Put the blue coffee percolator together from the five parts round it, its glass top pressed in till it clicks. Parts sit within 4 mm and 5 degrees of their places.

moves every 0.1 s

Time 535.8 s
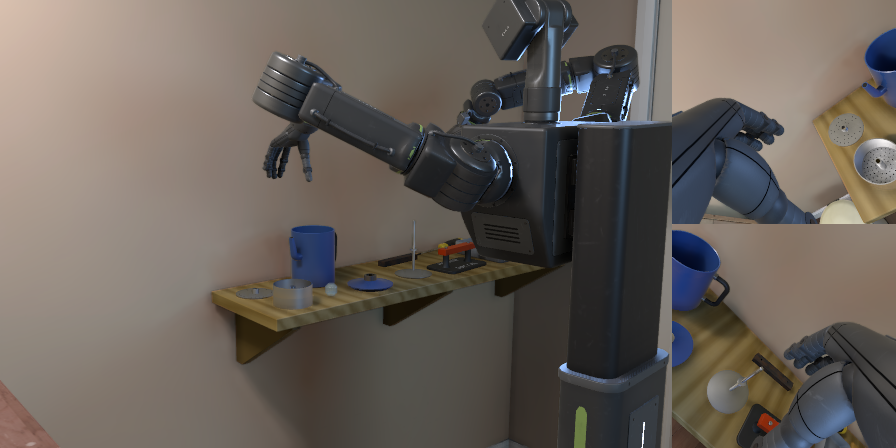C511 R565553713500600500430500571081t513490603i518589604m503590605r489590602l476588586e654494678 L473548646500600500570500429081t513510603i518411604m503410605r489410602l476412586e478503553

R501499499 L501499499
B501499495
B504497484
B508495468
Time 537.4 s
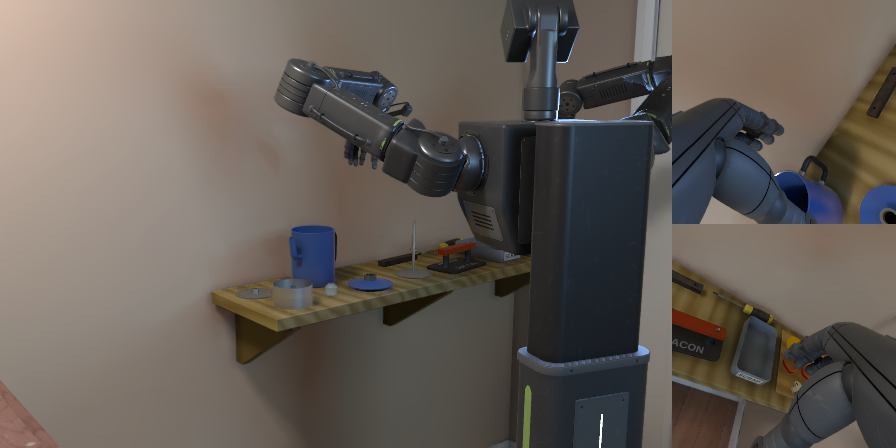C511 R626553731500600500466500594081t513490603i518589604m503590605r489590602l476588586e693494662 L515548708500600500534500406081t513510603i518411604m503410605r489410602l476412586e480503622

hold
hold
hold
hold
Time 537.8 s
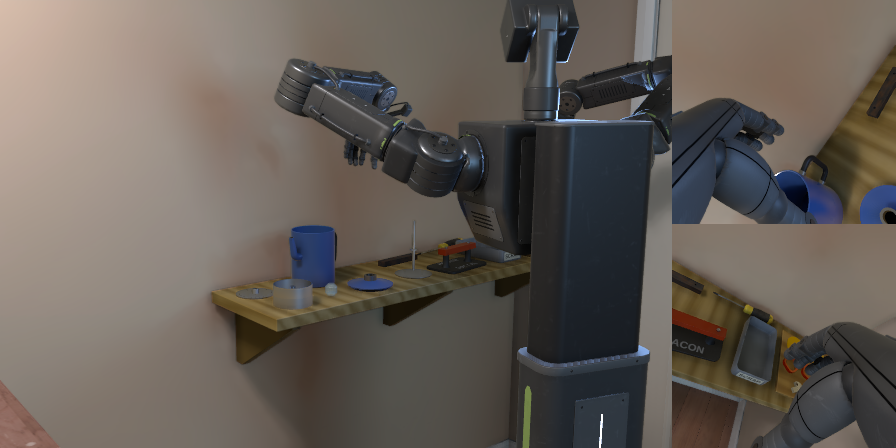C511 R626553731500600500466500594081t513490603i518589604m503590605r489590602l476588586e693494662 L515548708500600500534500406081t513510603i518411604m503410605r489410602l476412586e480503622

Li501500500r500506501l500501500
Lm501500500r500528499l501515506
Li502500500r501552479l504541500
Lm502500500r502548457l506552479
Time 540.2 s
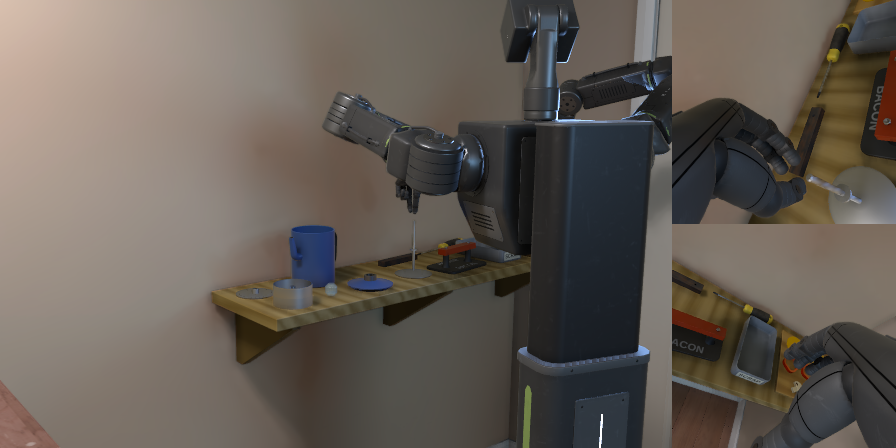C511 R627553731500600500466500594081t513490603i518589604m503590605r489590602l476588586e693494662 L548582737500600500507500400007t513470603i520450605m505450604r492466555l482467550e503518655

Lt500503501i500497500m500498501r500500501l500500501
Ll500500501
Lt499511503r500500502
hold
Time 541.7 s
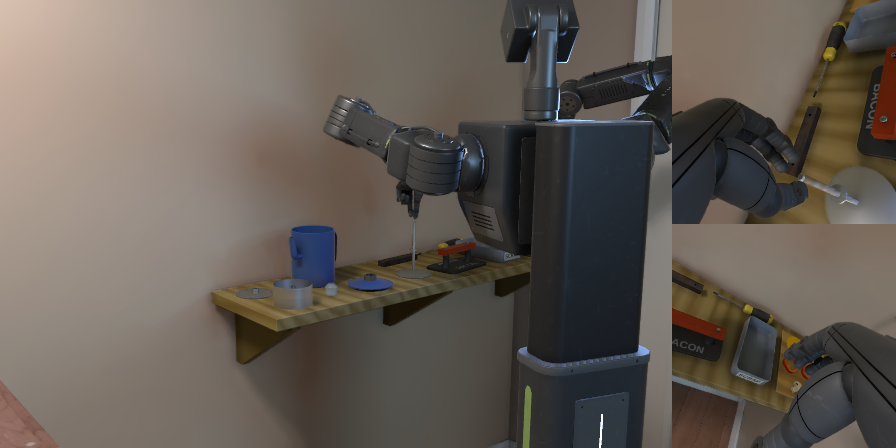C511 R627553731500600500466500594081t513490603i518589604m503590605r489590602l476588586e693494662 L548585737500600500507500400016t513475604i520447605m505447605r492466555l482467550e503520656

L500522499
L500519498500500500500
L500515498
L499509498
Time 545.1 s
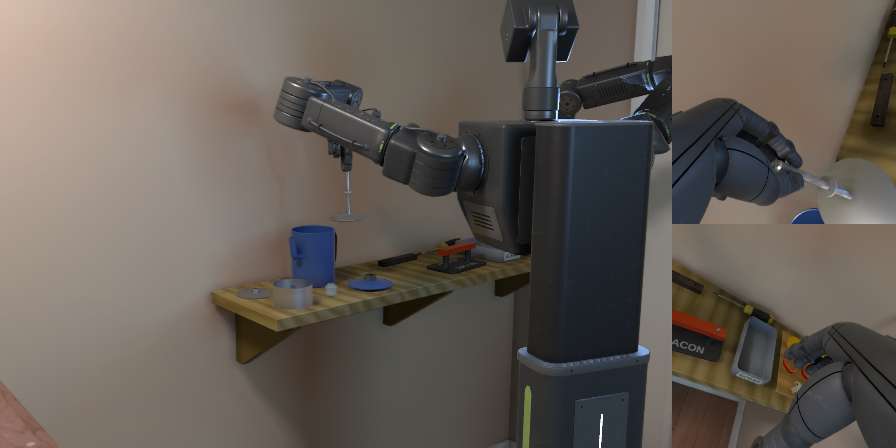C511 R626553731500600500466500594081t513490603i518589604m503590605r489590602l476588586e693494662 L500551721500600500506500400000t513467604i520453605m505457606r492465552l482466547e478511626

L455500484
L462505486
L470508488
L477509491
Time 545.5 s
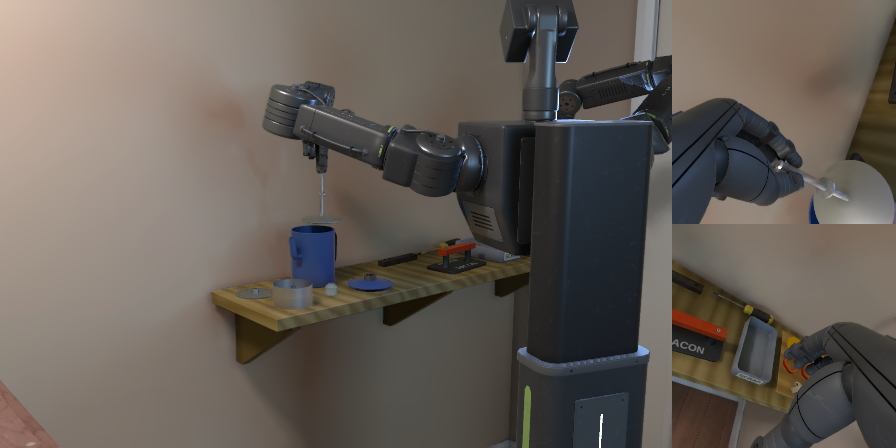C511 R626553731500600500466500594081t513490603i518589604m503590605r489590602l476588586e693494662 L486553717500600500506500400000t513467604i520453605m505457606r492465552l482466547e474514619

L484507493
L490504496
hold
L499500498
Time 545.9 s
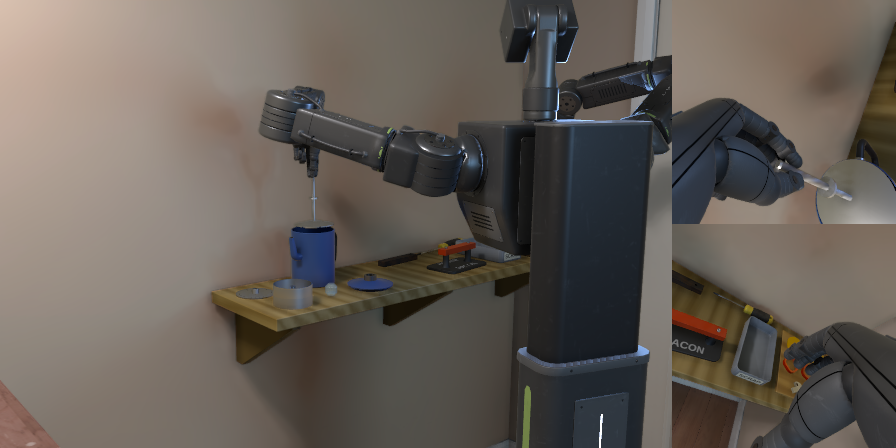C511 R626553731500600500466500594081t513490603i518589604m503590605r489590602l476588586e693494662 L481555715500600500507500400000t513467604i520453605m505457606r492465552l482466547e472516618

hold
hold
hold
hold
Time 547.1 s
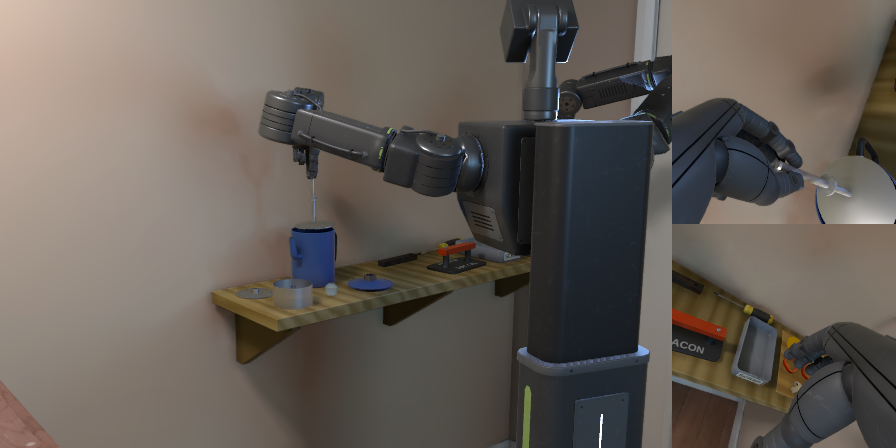C511 R626553731500600500466500594081t513490603i518589604m503590605r489590602l476588586e693494662 L481556715500600500507500400000t513467604i520453605m505457606r492465552l482466547e472517617

L498511498
L499507498
hold
hold
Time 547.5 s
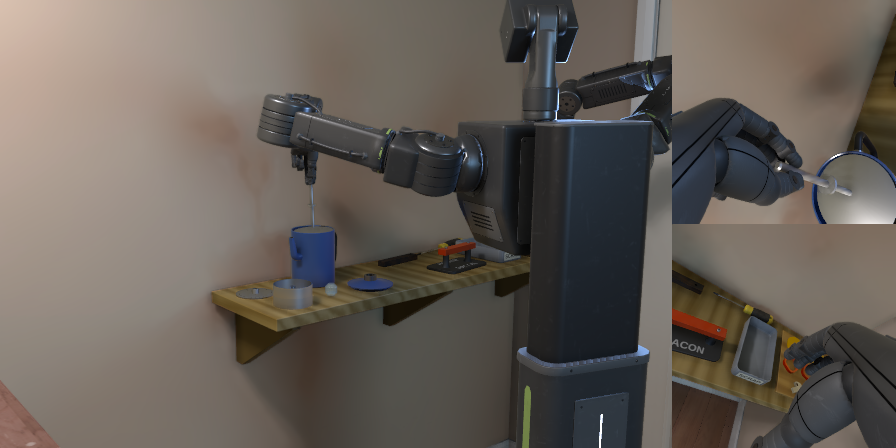C511 R626553731500600500466500594081t513490603i518589604m503590605r489590602l476588586e693494662 L480559715500600500507500400000t513467604i520453605m505457606r492465552l482466547e471518617

L501499499
Lt501497499m500501499
L501500499
L501506499e501499502
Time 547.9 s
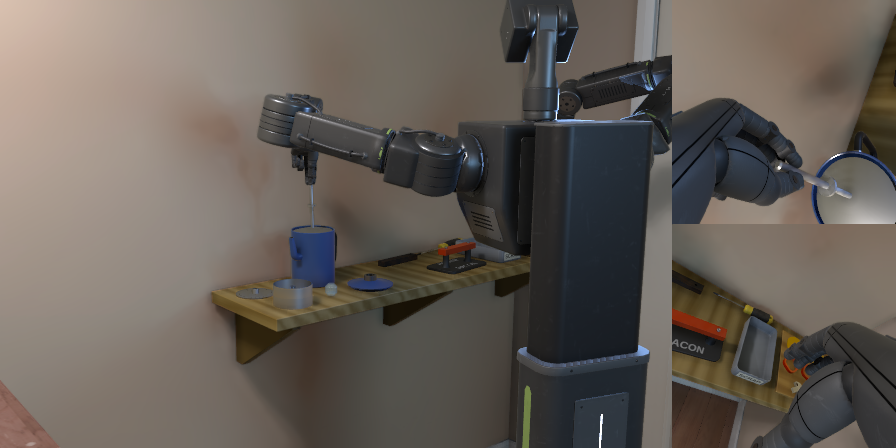C511 R626553731500600500466500594081t513490603i518589604m503590605r489590602l476588586e693494662 L480559715500600500507500400000t513467604i520453605m505457605r492465552l482466547e471518617

L501514499
L501524499500500501500
L502533499
L502540499500500501500
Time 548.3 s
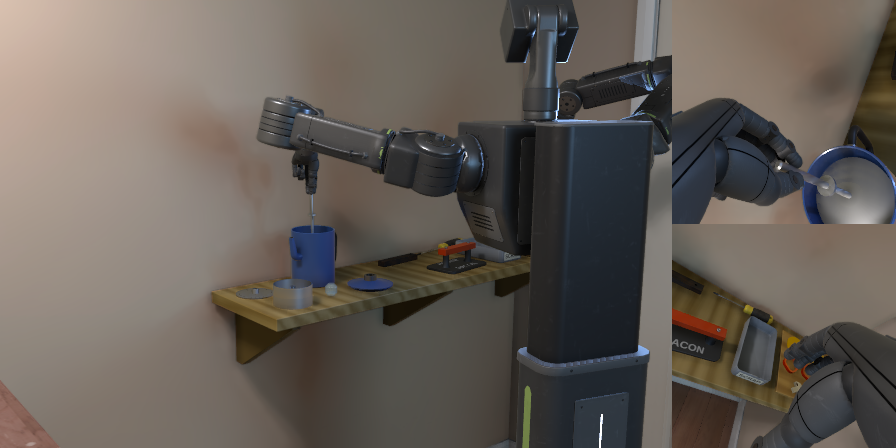C511 R626553731500600500466500594081t513490603i518589604m503590605r489590602l476588586e693494662 L480567715499600500507500400000t513467604i520453605m505457605r492465552l482466547e471520617

L502543499
L502543499e500512507
L502541499500500501500
L502535499
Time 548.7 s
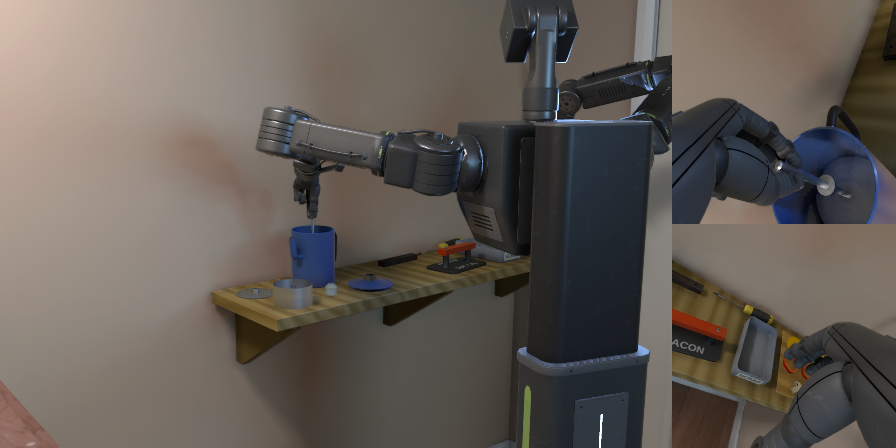C511 R626553731500600500466500594081t513490603i518589604m503590605r489590602l476588586e693494662 L481582715498600500507500400000t513467604i520453605m505457605r492465552l482466547e471525619

L502528499
L501520499
L501512499501500501500
L501506499
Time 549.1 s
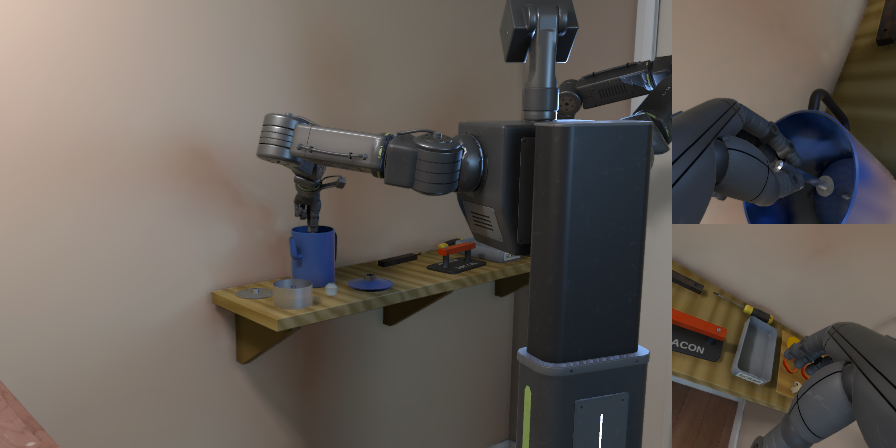C511 R626553731500600500466500594081t513490603i518589604m503590605r489590602l476588586e693494662 L481591715498600500507500400000t513467604i520453605m505457605r492465552l482466547e471528620

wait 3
Lt500498499
L500500499t500499500i500501500
Lt500501500i500499500m500499500
L500498499t500501500i500498500m500498500
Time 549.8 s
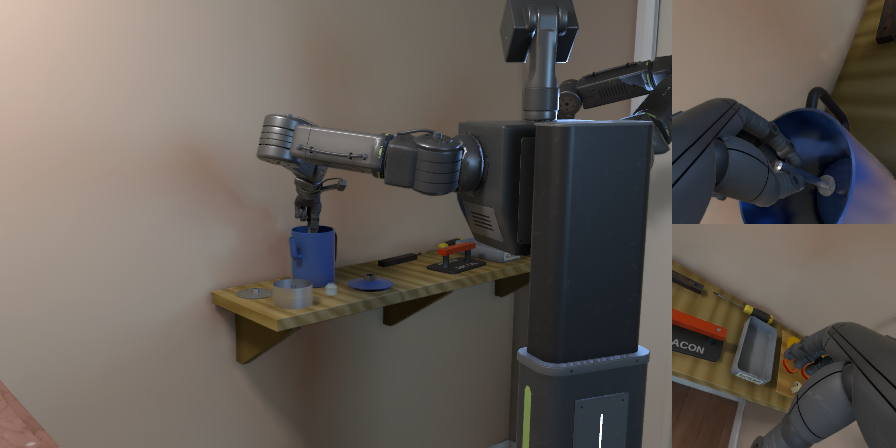C511 R626553731500600500466500594081t513490603i518589604m503590605r489590602l476588586e693494662 L481592715497600500507500400001t513468604i520452605m505457605r492465552l482466547e471528620

L500494498t500502500i500498500m500497500
L500489498t500503500i500497500m500497500
L500480497t500506500i500495500m500492500
L500471495t500507500i500493500m500490500r500500502l500500501
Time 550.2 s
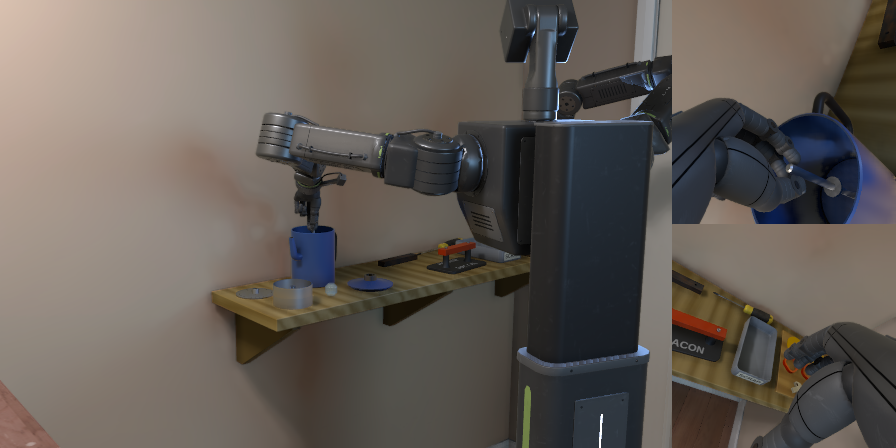C511 R626553731500600500466500594081t513490603i518589604m503590605r489590602l476588586e693494662 L481587715497600500507500400010t513472604i520447605m505451605r492465552l482466547e470527619

L498462487i500496500l500501502
L496458477i500499500e494487476
L493467463499500499500r500500501e491491464
L491481452l500500501e489500455
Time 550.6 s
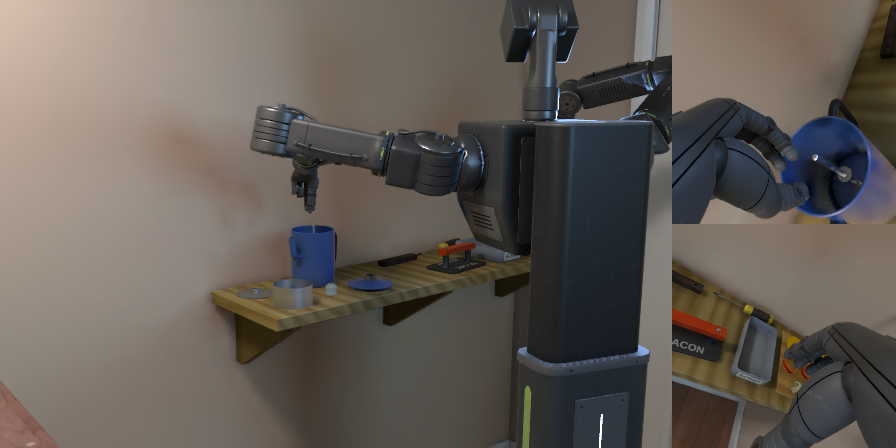C511 R626553731500600500466500594081t513490603i518589604m503590605r489590602l476588586e693494662 L479575706497600500507500400018t513476604i520445605m505445605r492466555l482467549e468523611

L489503447r500501501e489510450
L489521448500500499500e491518450
L490534451e494522454
L492541454e497523458
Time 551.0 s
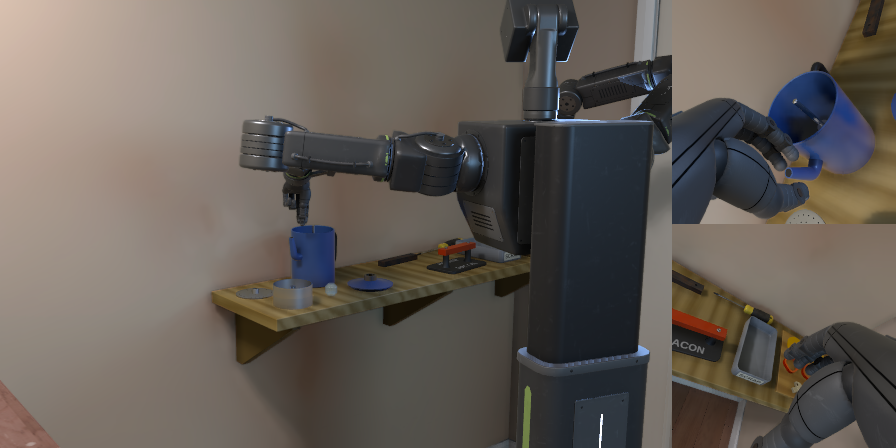C511 R626553731500600500466500594081t513490603i518589604m503590605r489590602l476588586e693494662 L475582688498600501507501400018t513476604i520445605m505445605r492466555l482467550e465529593

L492544457e500521463
L493545459499500499500
L494543463
L495540467
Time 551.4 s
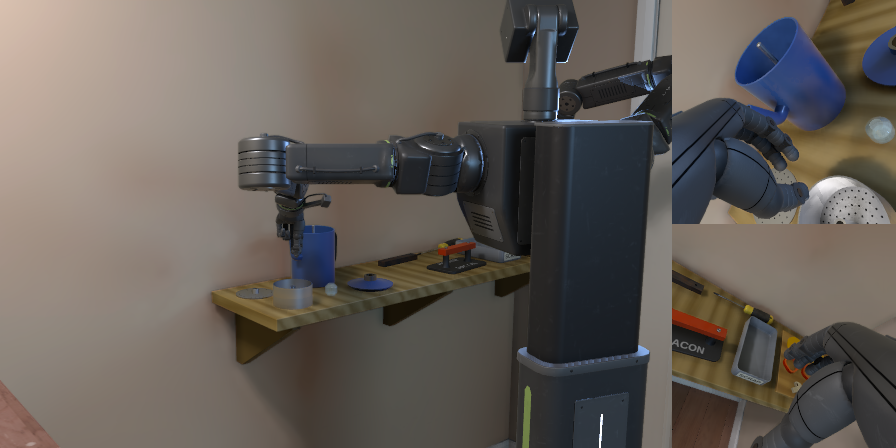C511 R626553731500600500466500594081t513490603i518589604m503590605r489590602l476588586e693494662 L473598674499600500507500400018t513476604i520445605m505445605r492466555l482467550e465536580

L495533473500500499500
L497526480
L498515488
L500507494
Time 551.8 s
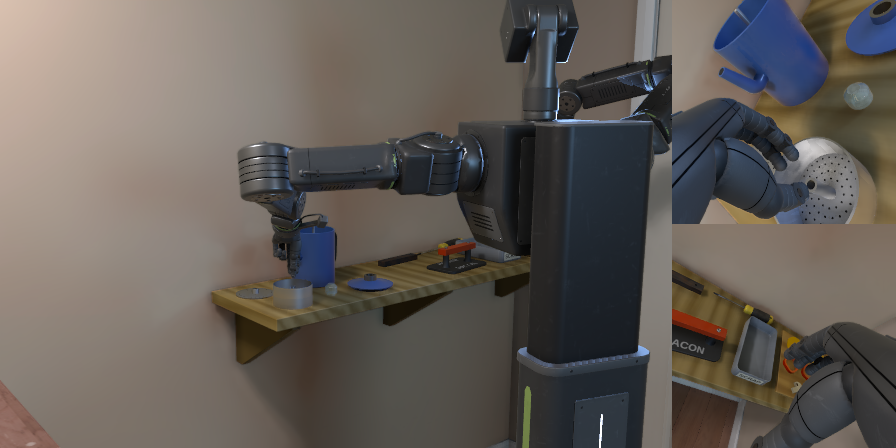C511 R626553731500600500466500594081t513490603i518589604m503590605r489590602l476588586e693494663 L471606668500600500507500400018t513476604i520445605m505445605r492466555l482467550e466539574

hold
hold
hold
L500506500
L500513500
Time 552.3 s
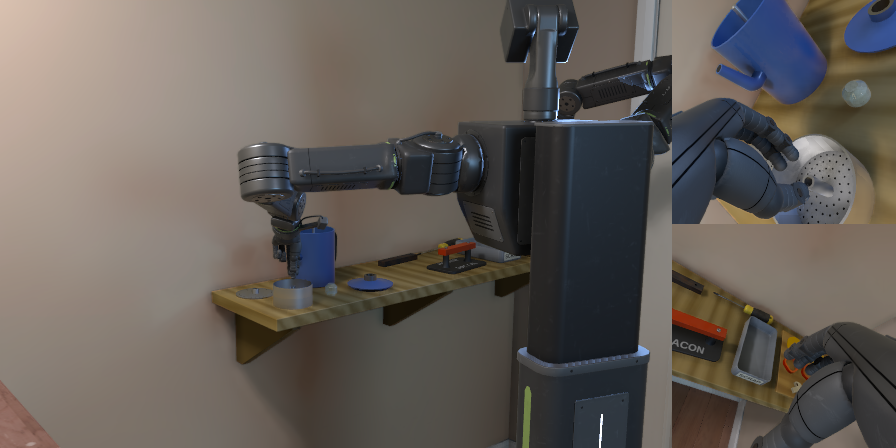C511 R626553731500600500466500594081t513490603i518589604m503590605r489590602l476588586e693494663 L471607668500600500507500400018t513476604i520445605m505445605r492466555l482467550e466539574

L500518499
L500518499
L500516499
L501512499
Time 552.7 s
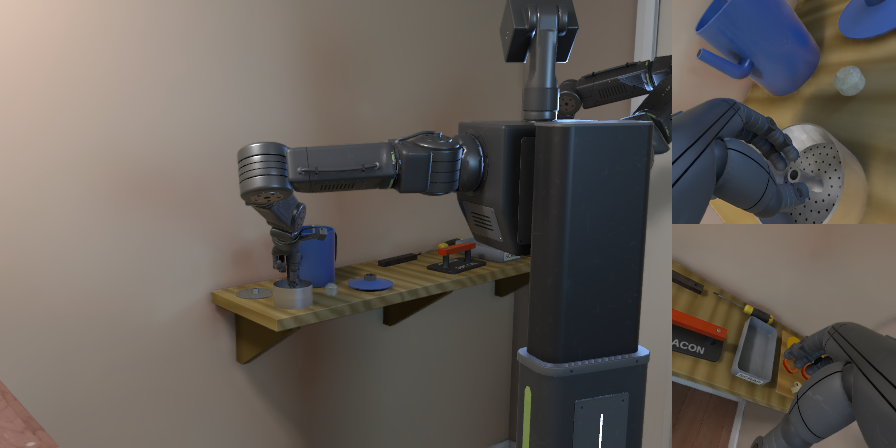C511 R626553731500600500466500594081t513490603i518589604m503590605r489590602l476588586e693494663 L471614668500600500507500400018t513476604i520445605m505445605r492466555l482467550e466539576

L501507499
hold
hold
hold
Lt500497500i500502500m500502500
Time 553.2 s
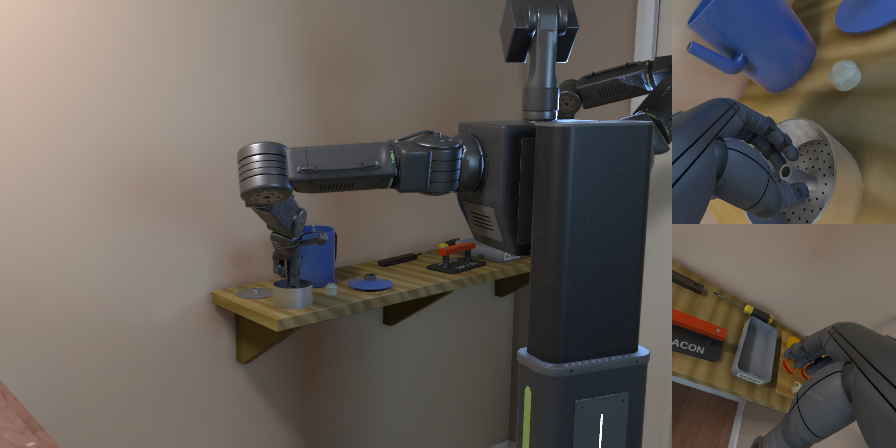C511 R626553731500600500466500594081t513490603i518589604m503590605r489590602l476588586e693494663 L471615668500600500507500400018t513476604i520445605m505445605r492466555l482467550e466539577

Lt500495500i500504500m500504500
Li500504500
Lt500496500i500504500m500504500
Lt500496500i500504500m500504500
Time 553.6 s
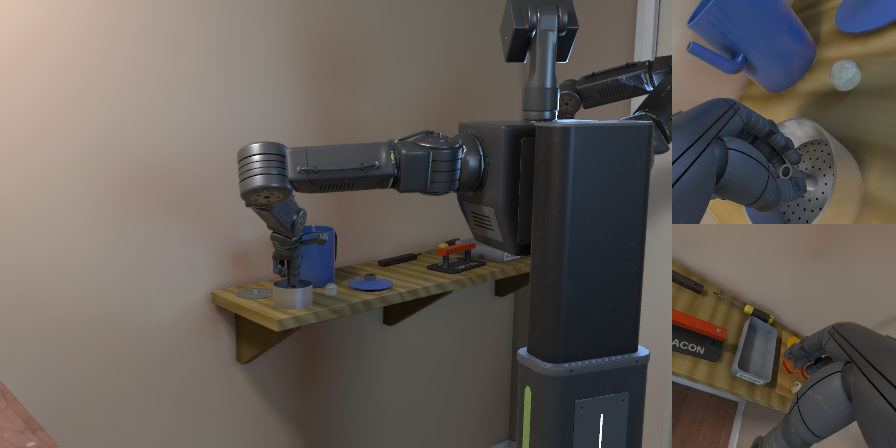C511 R626553731500600500466500594081t513490603i518589604m503590605r489590602l476588586e693494663 L471615668500600500507500400009t513471605i520450605m505449605r492466555l482467550e465539577

Lt500496500i500504500m500504500
Lt499501500i500505500m500499500
hold
Lt500494498i499501499m500503499
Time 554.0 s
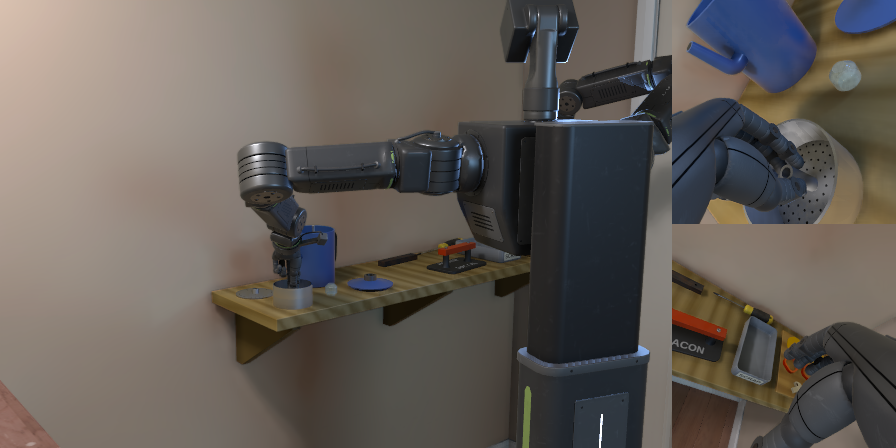C511 R626553731500600500466500594081t513490603i518589604m503590605r489590602l476588586e693494663 L471615668500600500507500400008t512472605i520454606m505449605r492466555l482467550e466539577

Lt501490497r500500498l501500498
Lt501492498
L501493501t501494499r500500497
L501485503i500503499l500500498
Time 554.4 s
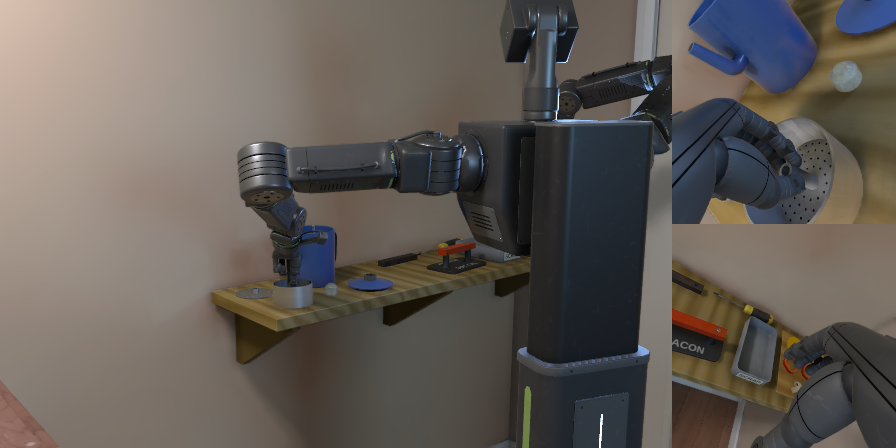C511 R626553731500600500466500594081t513490603i518589604m503590605r489590602l476588586e693494663 L471614668500600500507500400006t513469605i520452605m506450606r492467553l482467548e465539577

L502474507r500500498
L503464511t500494498m499504498r500499498l500500498
L505454515i499503499l500499498
L505448519
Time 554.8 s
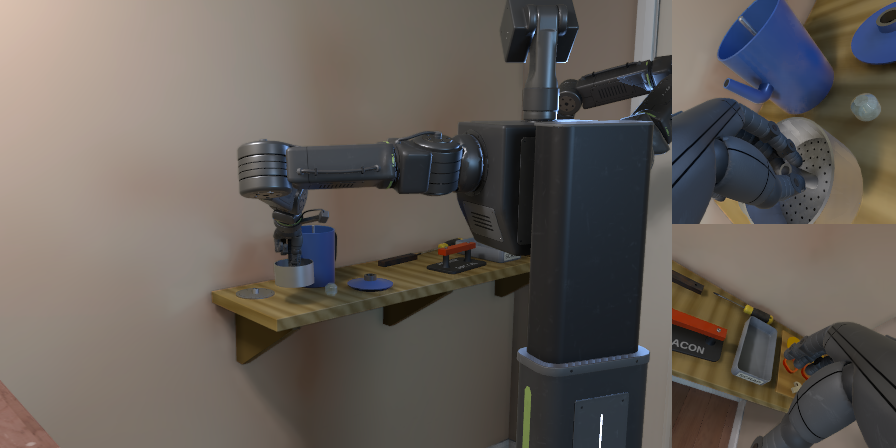C511 R626553731500600500466500594081t513490603i518589604m503590605r489590602l476588586e693494663 L472601673500600500507500400005t513469605i520452605m505450605r492466551l482466546e465538577

L506444522t500493498m500504498r500499498
L506443524t501492497m500505498l500499499
L507445528i499504499
L508449533r500499498l500499499
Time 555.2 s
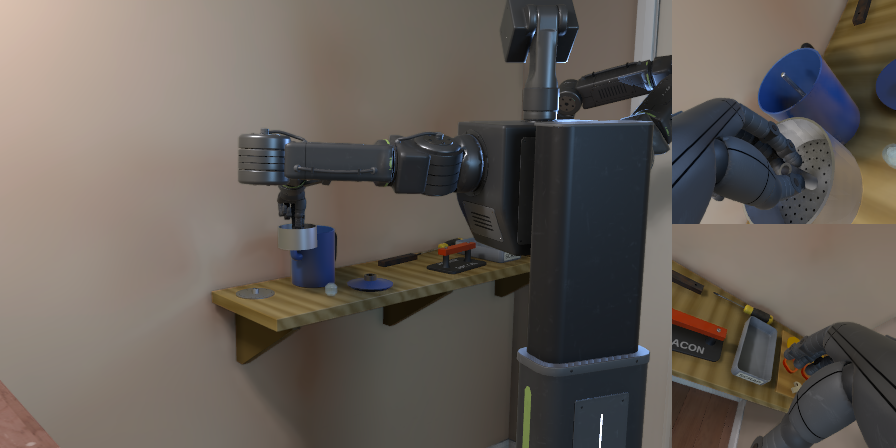C511 R626553731500600500466500594081t513490603i518589604m503590605r489590602l476588586e693494663 L474582682500600500507500400005t513469604i520452605m505450605r492465549l482465544e465534583

L510457540l500500499e500478541
L512466547e503477549
L513481553e507479556
L513493556e511484559
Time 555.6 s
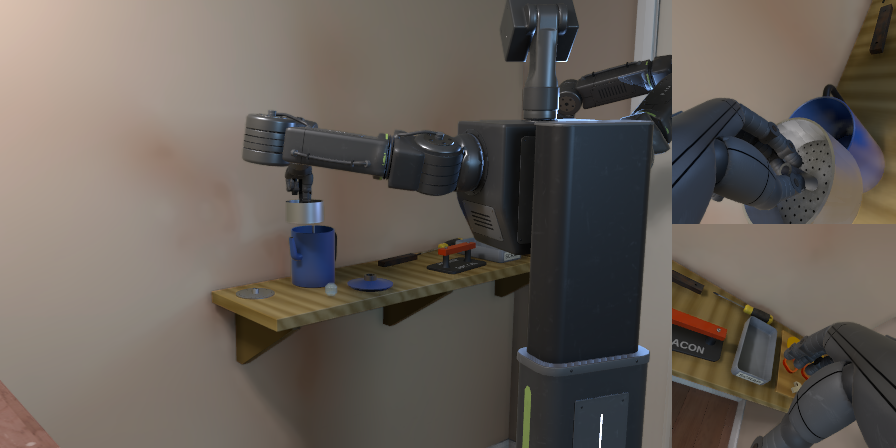C511 R626553731500600500466500594081t513490603i518589604m503590605r489590602l476588586e693494663 L478572699500600499507499400005t513469604i520452605m505450605r492464548l482465544e466526599

L512503550
L510508542
L507509530
L505508520
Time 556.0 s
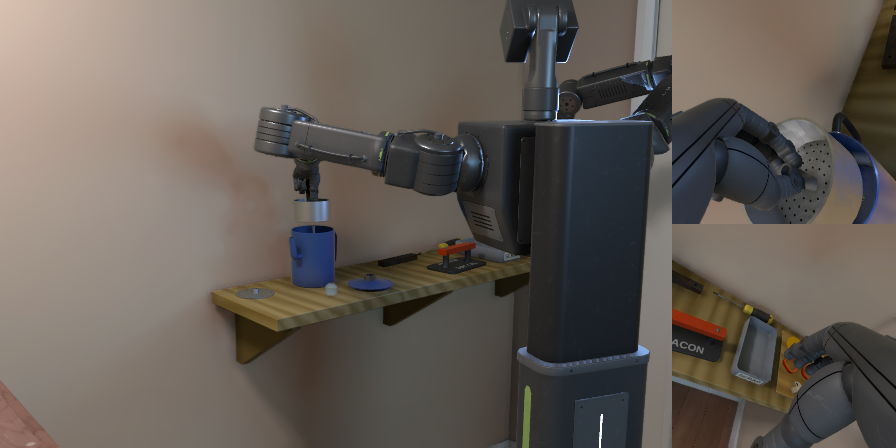C511 R626553731500600500466500594081t513490603i518589604m503590605r489590602l476588586e693494662 L481574714500600499507499400005t513469604i520452605m505450605r492464548l482465544e470524615

L502505510t499493498
L501502503t499494499i499503499
Lt499495499m500504499r499500501
Li500502499l501500501
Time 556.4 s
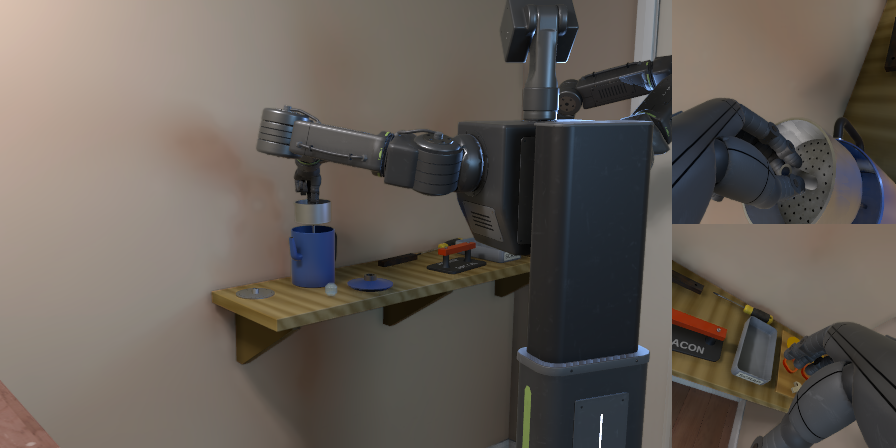C511 R626553731500600500466500594081t513490603i518589604m503590605r489590602l476588586e693494662 L482575715500600500507500400005t512470605i520453605m505450605r491464548l482465544e471524618

hold
L500500499
L501503498500500501500
L502507498
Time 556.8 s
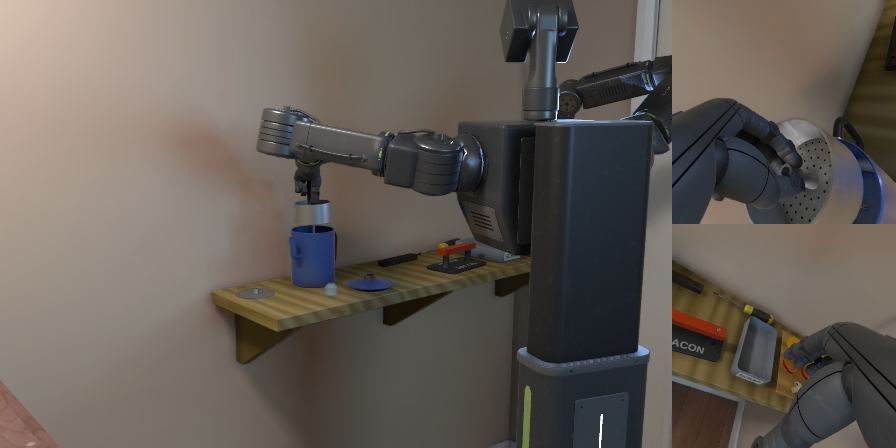C511 R626553731500600500466500594081t513490603i518589604m503590605r489590602l476588586e693494662 L482576715499600500507500400005t512469605i520453605m505450606r491464549l482465544e470525618

L501510498
L500511499t501493498m500504498
L500515499
L500520499
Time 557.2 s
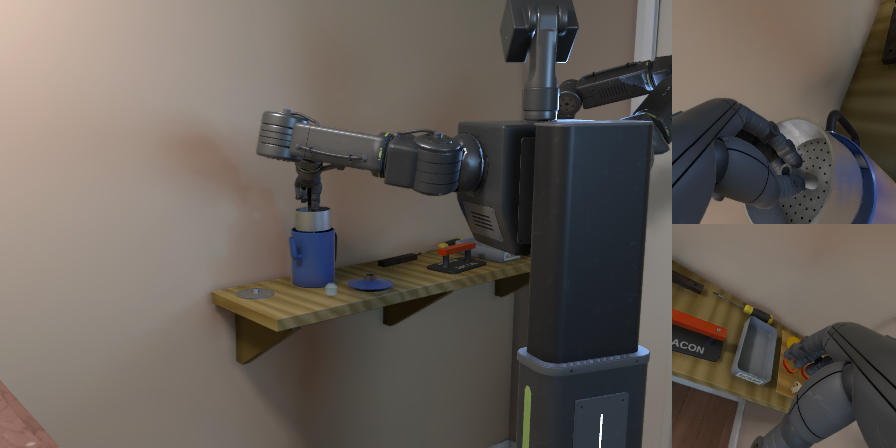C511 R626553731500600500466500594081t513490603i518589604m503590605r489590602l476588586e693494662 L482580715499600500507500400005t513469605i520453605m505451605r491464549l482465544e470526618

L500528499
L501533499e501511506
L500533498e501510505
L500528498
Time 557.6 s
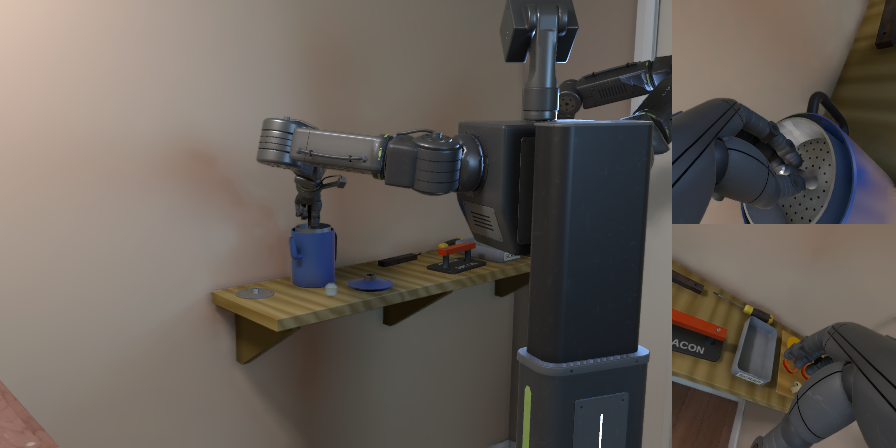C511 R626553731500600500466500594081t513490603i518589604m503590605r489590602l476588586e693494662 L482592715499600500507500400005t513469605i520452605m505451605r491464549l482465544e470530620

L500521498i499503499
L501514499
L501507499t500492497m500505497r500500499l500500499
hold
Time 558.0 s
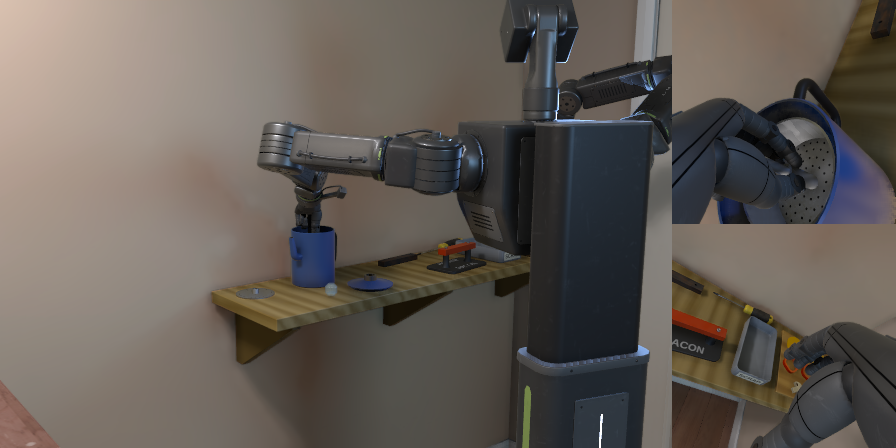C511 R626553731500600500466500594081t513490603i518589604m503590605r489590602l476588586e693494662 L482597715499600500507500400005t513469605i520453605m505451605r491464548l482465544e471532621

hold
Lm500504498
hold
Lt500494499i499502500m500503499
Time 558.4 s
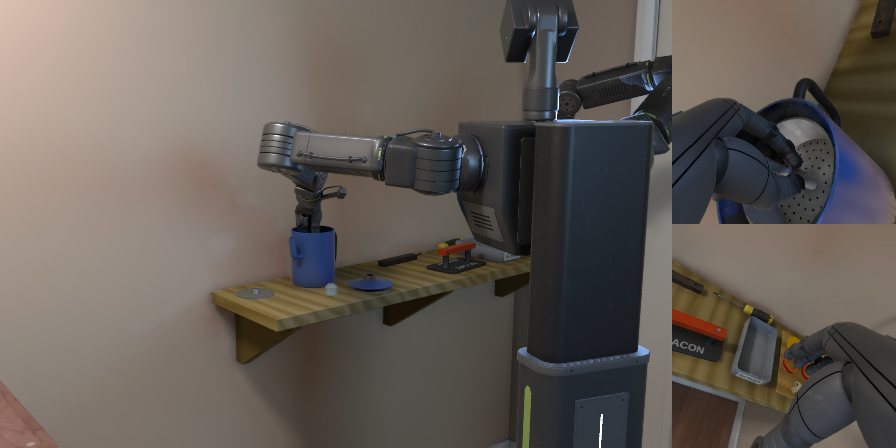C511 R626553731500600500466500594081t513490603i518589604m503590605r489590602l476588586e693494662 L482597715499600500507500400005t513469604i520452605m505451605r491464548l482465544e471532621

L500500499t500498500i500501500m500501500
Lt500501500i500499500m500499500
Lt500501500
L501498499t500502500i500498500m500498500
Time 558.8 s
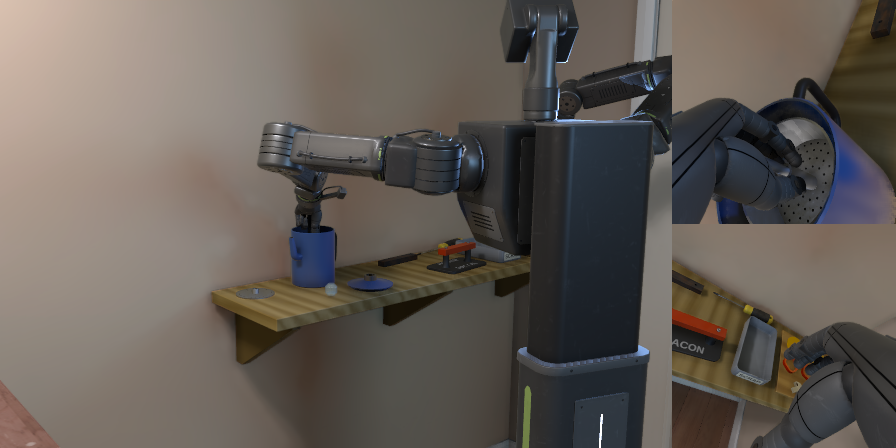C511 R626553731500600500466500594081t513490603i518589604m503590605r489590602l476588586e693494662 L482597715499600500507500400008t513471605i520451605m505449605r491464548l482465544e471532621

L501495499t500502500i500497500m500498500
L500489499t500506500i500494500m500494500r500500501l500500501
L499480498t500506500i500494500r500502503l501502502
L498470497m500497500l501502503
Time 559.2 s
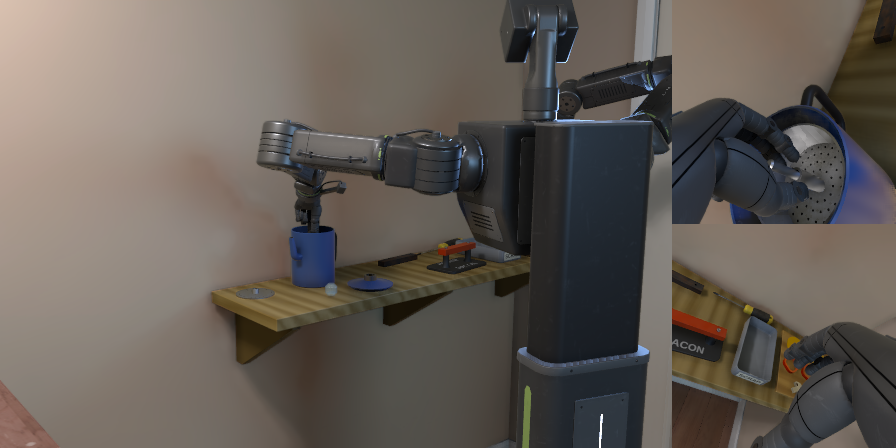C511 R626553731500600500466500594081t513490603i518589604m503590605r489590602l476588586e693494662 L482592715499600500507500400019t513476605i520445605m505444605r491466550l482466545e470531620

L494459494r500502503l501502503
L488454489i500499500r500501503e497482486
L476466480i500499500r500500502l500499503e494488478
L465484472r500500502l500499503
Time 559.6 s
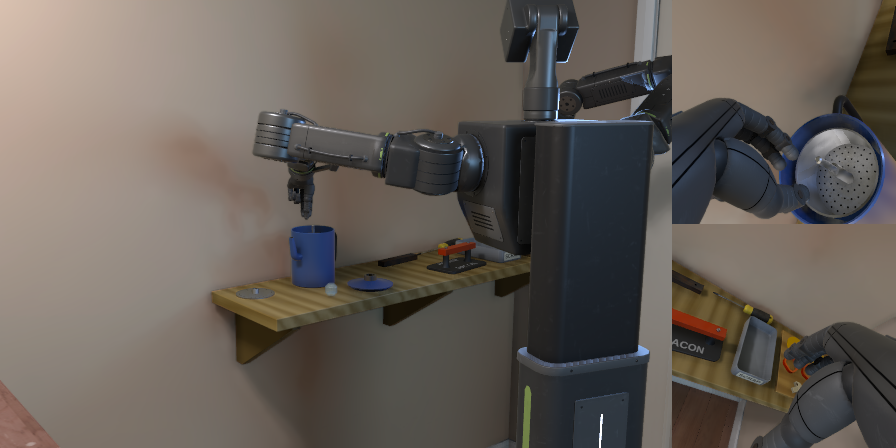C511 R626553731500600500466500594081t513490603i518589604m503590605r489590602l476588586e693494662 L476579711499600500507500400021t513477605i520444605m505444605r491467553l482467548e469526615

L459508468r500500502
L459525469l500500501
L462538471r500500501
L465543473
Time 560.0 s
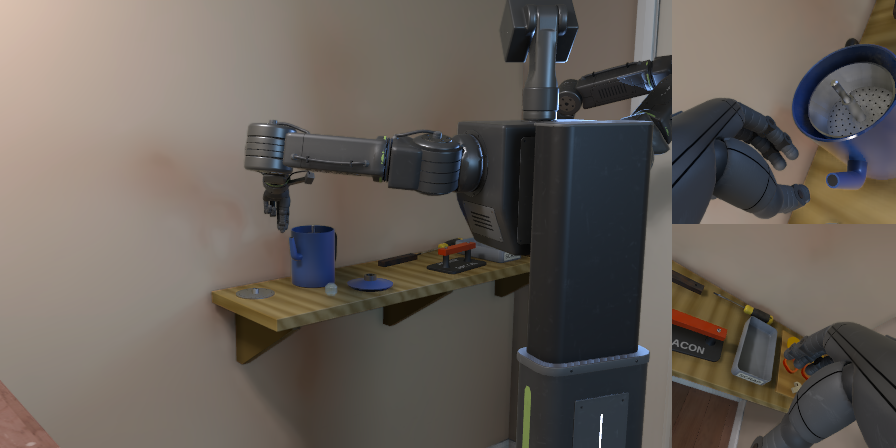C511 R626553731500600500466500594081t513490603i518589604m503590605r489590602l476588586e693494662 L462588700499600500507500400021t513477605i520443605m505444605r491467555l482467550e466531604

L469547475500500500500
L471549476
L475548479
L478544482500500500500e500513499
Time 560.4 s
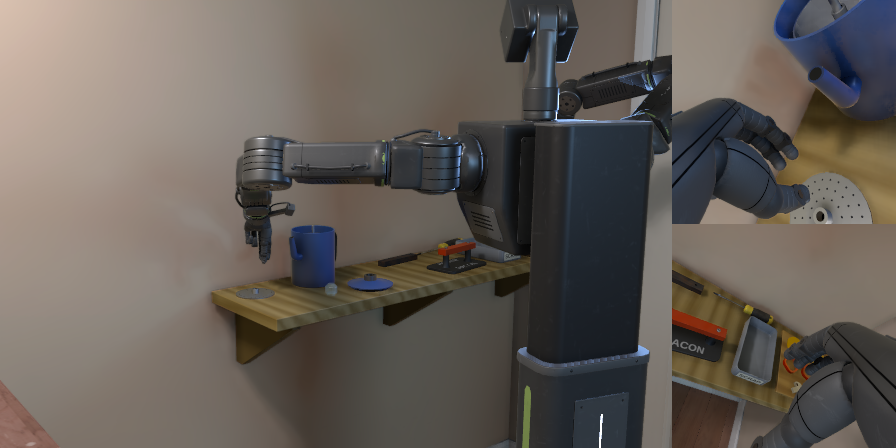C511 R626553731500600500466500594081t513490603i518589604m503590605r489590602l476588586e693494662 L451605693500600500506500400021t513477605i520443605m505444605r491467555l482467550e465538600

L483537486
L487529489
L493517493500500500500
hold
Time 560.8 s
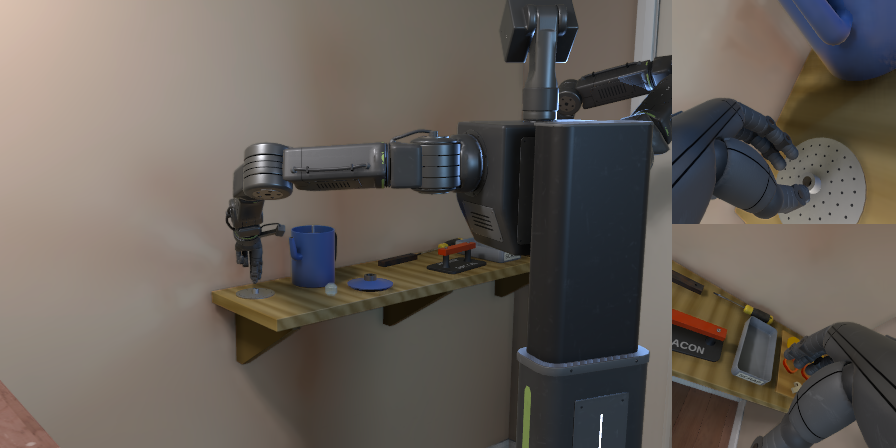C511 R626553731500600500466500594081t513490603i518589604m503590605r489590602l476588586e693494662 L447615689500600500506500400021t513477605i520443605m505444605r491467555l482467550e465541600

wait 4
L501499500
hold
L501499500
hold
hold
L501507499
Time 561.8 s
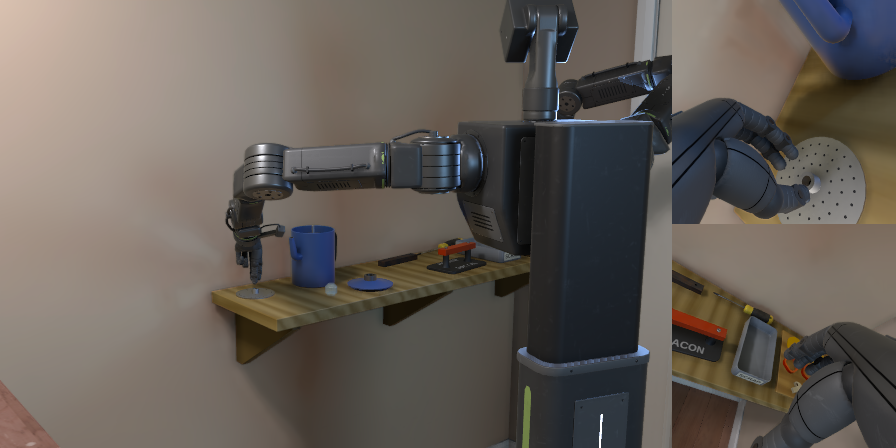C511 R626553731500600500466500594081t513490603i518589604m503590605r489590602l476588586e693494662 L447615689500600500506500400021t513477605i520443605m505444605r491467555l482467550e465541600

L501514499
L501517499
L501514499
L501509499
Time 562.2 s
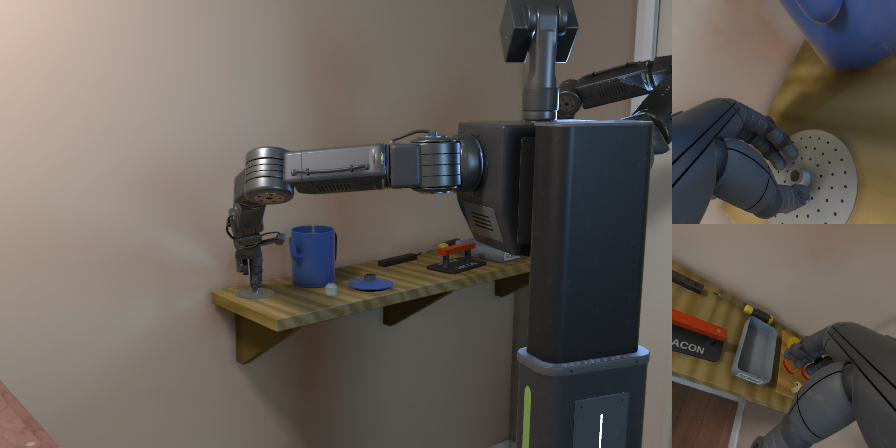C511 R626553731500600500466500594081t513490603i518589604m503590605r489590602l476588586e693494662 L447620689500600500506500400021t513477605i520443605m505444605r491467555l482467550e465544602

hold
hold
hold
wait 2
Lt500494499i500505500m500505500
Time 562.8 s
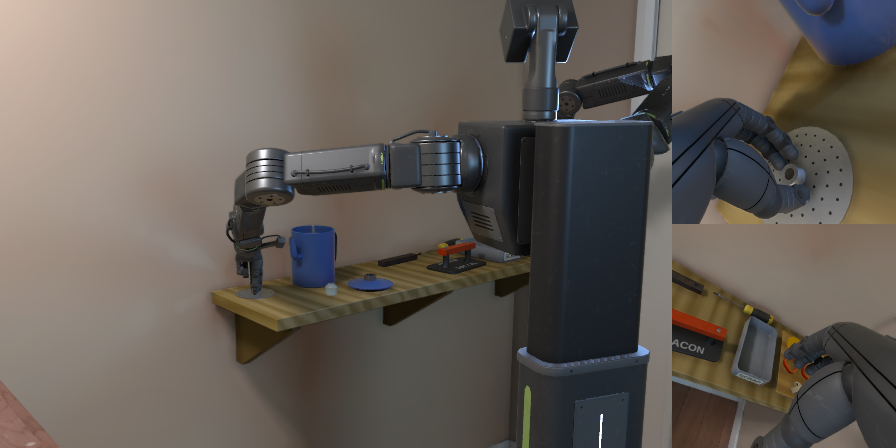C511 R626553731500600500466500594081t513490603i518589604m503590605r489590602l476588586e693494662 L447622689500600500506500400021t513477605i520443605m505444605r491467555l482467550e465544602

hold
Lt500494500i500505500
Lt500496500i500505500m501505500
Lt500502500i500505500m501500500
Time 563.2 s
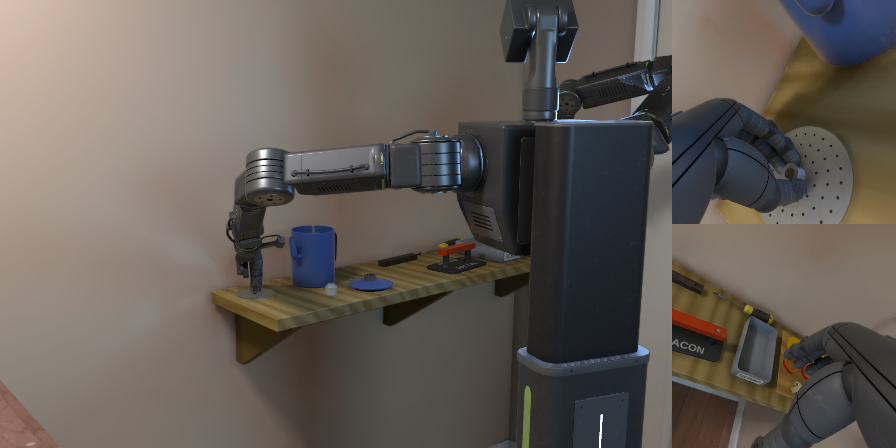C511 R626553731500600500466500594081t513490603i518589604m503590605r489590602l476588586e693494662 L447621689500600500506500400011t513473605i520450606m505448606r491467555l482467550e465544602

Li500505500
Lt500496499i500501499m500502499
Lt501489498i499501499m499505499r500499499l501500499
L501495500t501491498m499504499r500499498l501500498
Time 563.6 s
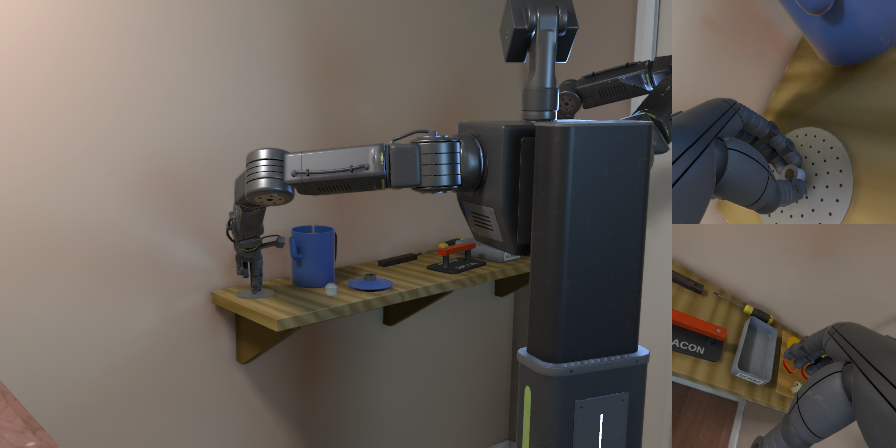C511 R626553731500600500466500594081t513490603i518589604m503590605r489590602l476588586e693494662 L447622689500600500506500400010t513472605i520451605m505449606r492466554l482467549e465544602

L502488500t500494499r500500498
L503478501r500500498l500500498
L504468502t500494498i500503499r500500498l500500498
L505457503e498483493
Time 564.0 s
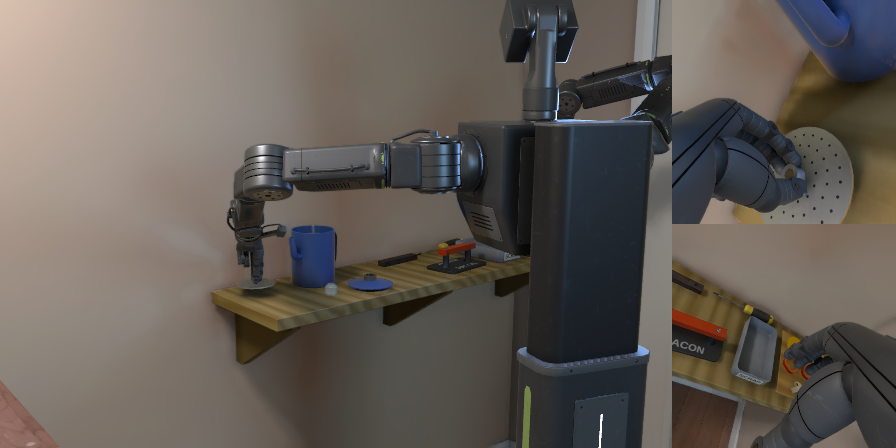C511 R626553731500600500466500594081t513490603i518589604m503590605r489590602l476588586e693494662 L448614690500600500506500400010t513472605i520451605m505449606r492466552l482467547e465542601

L507447504r500499499l500499499e498481492
L509441505m500504498r500499499l500499499e500479493
L510438506
L514440509t500493498m500505498r500499499l500500499
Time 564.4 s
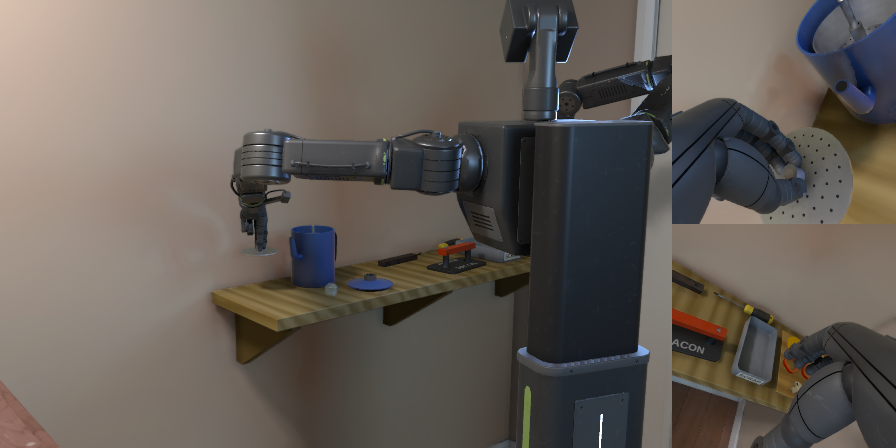C511 R626553731500600500466500594081t513490603i518589604m503590605r489590602l476588586e693494662 L451593692500600500506500400009t513472604i520451605m505449605r492465551l482466546e465535597

L521444515t500492498i499503499r500499499
L530454522r500499498l500500499
L538466528l500499499
L545481533t499493498
